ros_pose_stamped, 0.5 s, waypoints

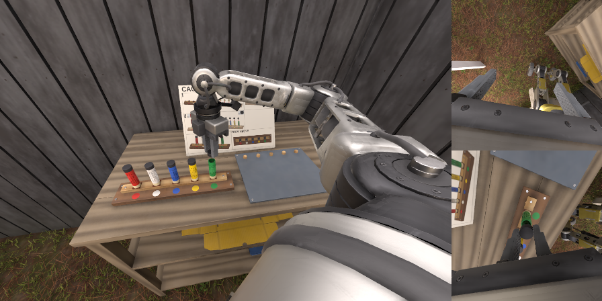R 401 -284 142, 0 0 -100, -100 3 0, 24. L 340 331 319, 0 0 -100, 0 -100 0, 110. Base. Head -44 38. Camera 102 -60 435, 57 -54 -62, -69 -72 0
right_pose: {position: {x: 0.4007, y: -0.2836, z: 0.1416}, orientation: {x: -0.696, y: 0.718, z: -0.001, w: 0.000}}
right_gripper: {position: 0.0243}
left_pose: {position: {x: 0.3399, y: 0.3310, z: 0.3186}, orientation: {x: 1.000, y: 0.000, z: 0.000, w: 0.000}}
left_gripper: {position: 0.1100}
base: {forward: 0.0000, left: 0.0000, turn_left: 0.000}
head: {pan: -0.766, tilt: 0.669}

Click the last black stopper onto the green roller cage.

right_pose: {position: {x: 0.4018, y: -0.2842, z: 0.1217}, orientation: {x: -0.696, y: 0.718, z: -0.001, w: 0.000}}
right_gripper: {position: 0.0003}
left_pose: {position: {x: 0.3399, y: 0.3310, z: 0.3185}, orientation: {x: 1.000, y: 0.000, z: 0.000, w: 0.000}}
base: {forward: -0.0001, left: 0.0000, turn_left: 0.000}
head: {pan: -0.764, tilt: 0.669}
